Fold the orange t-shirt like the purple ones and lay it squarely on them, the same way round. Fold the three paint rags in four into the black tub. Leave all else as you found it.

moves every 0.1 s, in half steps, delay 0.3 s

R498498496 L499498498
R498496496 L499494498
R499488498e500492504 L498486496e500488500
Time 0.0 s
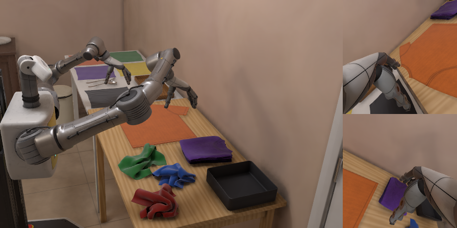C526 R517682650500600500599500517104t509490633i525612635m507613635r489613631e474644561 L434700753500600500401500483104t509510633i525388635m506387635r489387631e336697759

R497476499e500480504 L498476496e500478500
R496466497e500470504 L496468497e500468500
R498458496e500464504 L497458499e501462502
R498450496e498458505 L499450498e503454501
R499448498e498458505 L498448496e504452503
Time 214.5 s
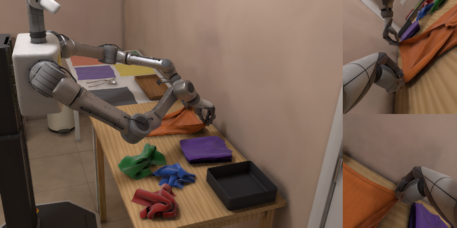C526 R551720685509600505595490530000t519549632i524558634m506560635r489555632e472688602 L531727743534594490452526584000t518455632i524439635m506440635r489443632e419667773

R500500521492506489500t500509496 Lt500490496
R498502522490506490500t500509496 Lt500490496
R497502520491508491500t500509496 Lt500490496
R497504520493508490500t500509496 Lt500490496
R499506519493508490500t500509496 Lt500490496
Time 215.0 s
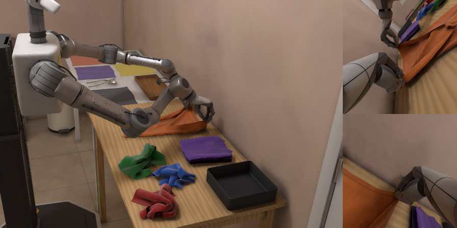C526 R552720691518598495595484525000t519549632i524558635m506560635r489555632e471687611 L531727743534594490452526584000t518455632i524439635m506440635r489443632e419667773

R499506519493508490500t500509496 Lt500490496
R497504520493508490500t500509496 Lt500490496
R496508518493508490500t500509496 Lt500490496
R496510518493506492500t500509496 Lt500490496
R498512517493506492500t500509497 Lt500490496
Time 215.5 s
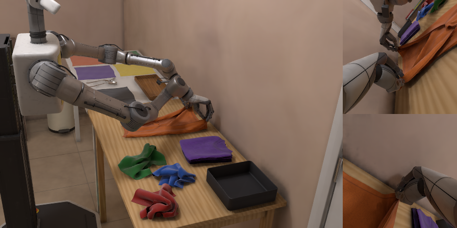C526 R552722696526596485596477519000t519549632i524558635m506560635r489555632e469684621 L531727743534594490452526584000t518455632i524439635m506440635r489443632e419667773

R497512515493508492500t500509497 Lt500490496
R495512516494508494500t500509496e486476549 Lt500490496
R496512514494506494500t500509496e487476548 Lt500490496
R498510508494506494500t500509496e484478543 Lt500490496
R496506505t500509496e489484534 Lt500490496
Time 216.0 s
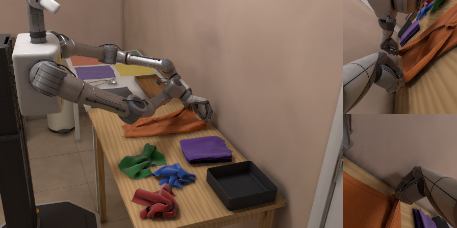C526 R552725702531592477595472514000t519549632i524558635m506560635r489555632e465682633 L531727743534594490452526584000t518455632i524439635m506440635r489443632e419667773

R496500502499502498500t500509496e490488524 Lt500490496
Rt500509496 Lt500490496
Rt500509496 Lt500490496
Rt500509496 Lt500490496
Rt500509497 Lt500490496
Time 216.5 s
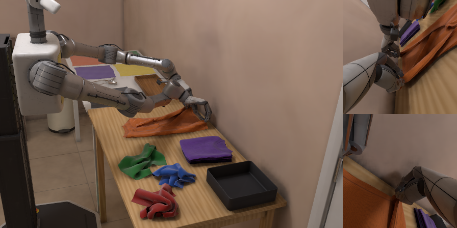C526 R552728704533590473594469511000t519549632i524558635m506560635r489555632e462677640 L531727743534594490452526584000t518455632i524439635m506440635r489443632e419666773

Rt500509497 Lt500490496
R497498495t500509496 Lt500490496
R496498493t500509496 Lt500490496
Rt500509496 Lt500490496
Rt500509496 Lt500490496
Rt500509496 Lt500490496
R496496497t500509496 Lt500490496
Rt500509496 Lt500490496
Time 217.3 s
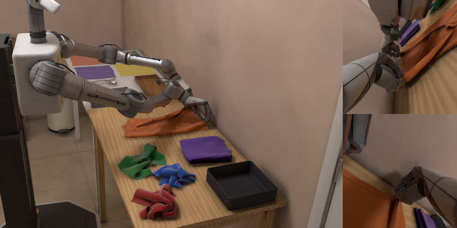C526 R552728704533590473594469511000t519549632i524558635m506560635r489555632e463678640 L531727743534594490452526584000t518455632i524439635m506440635r489443632e419667773

R496498500t500509496 Lt500490496
R496502502t500509497 Lt500490496
R496502505t500509497e494486519 Lt500490496
R496502505t500509496e496484518 Lt500490496
R495500503t500509496e494488519 Lt500490496
R492500502t500508497e492490515 Lt500490496
R492498502t499503499i499496498m500497499r500502500e495492512 Lt500490496
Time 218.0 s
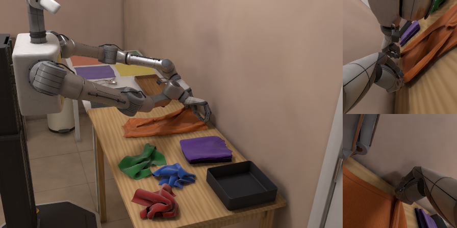C526 R551729705533590472594469511000t519549632i524558635m506560635r489555632e462677641 L531727743534594490452526584000t518455632i524439635m506440635r489443632e419667773

R494496501503498501500t498493501i500502500m500502500r500507500e500494504 Lt500490496
R493496499t498489503i500505501m500503501r500508500e504496498 Lt500490496
R491496496503498501500t498489503m500504501e507498492 Lt500490496
R491496496504498500500t498491502i501506501m500506501r500506500e509500488 Lt500490496
R489496497504498500500t500497500i501503500m500502500r500503500e509500488 Lt500490496
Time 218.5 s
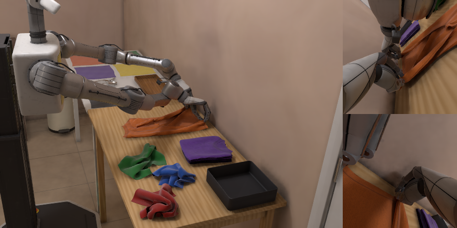C526 R551729707533591474594469511000t518545632i524560635m506561635r489560632e463675642 L531727743534594490452526584000t518455632i524439635m506440635r489443632e419667773

R488496495505496502500t499496499i500505500m500504500r500505500e510504485 Lt500490496
R488494495506496503500t500500499i500501500m500500499r500501500e508504482 Lt500490496
R491488491506496503500t499497500i500503500m500503500r500503500e513502477 Lt500490496
R490480490507494505500 Lt500490496
R491470484508490507500t499495500i500505500m500505500r500505500 Lt500490496
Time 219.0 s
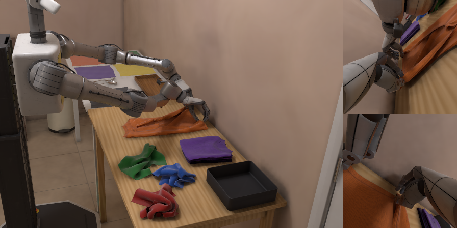C526 R548729707533592478594469513016t516535634i525567635m506567635r489568632e466675636 L531727743534594490452526584000t518455632i524439635m506440635r489443632e419667773

R489462481509488509500t500498500i500502500m500502500r500502500 Lt500490496
R490458478510486510500t499496500i500503500m500503500r500503500 Lt500490496
R489458476509486513500t500498500 Lt500490496
R488460477508486511500t500497500i500502500m500503500r500502500 Lt500490496
R484464475506486511500 L498496496t500490496
